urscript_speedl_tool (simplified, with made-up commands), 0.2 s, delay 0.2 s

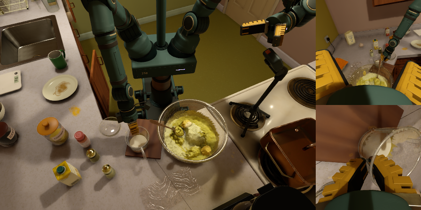R -117 750 375, 16 90 -40, 37 -43 -82, 3. L 300 348 493, -88 12 -47, -41 30 86, 87. Camera 836, -1 83 56, 100 1 0

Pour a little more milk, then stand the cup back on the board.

right: speedl(in_tool([0.000, 0.000, 0.000, 0.00, 0.00, 0.00]), a=5)
right: rq_move(135)
left: speedl(in_tool([0.000, 0.000, 0.000, 0.00, 0.00, 0.00]), a=5)
left: rq_move(1)
